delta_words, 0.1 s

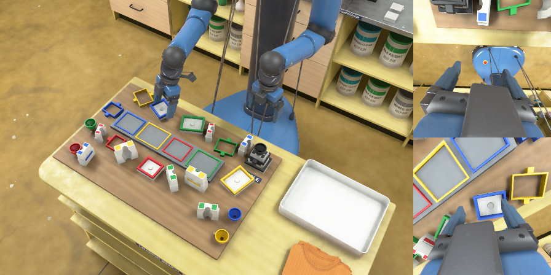R -163 1135 997, -23 96 -14, -54 -1 84, 84. L 197 1081 930, 0 100 0, -74 0 67, 94. Base. Camera 1188, 0 80 60, 100 0 0

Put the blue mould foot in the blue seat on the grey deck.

R left 6 up 3 away 9 tipnear 6 tipleft 10 L right 0
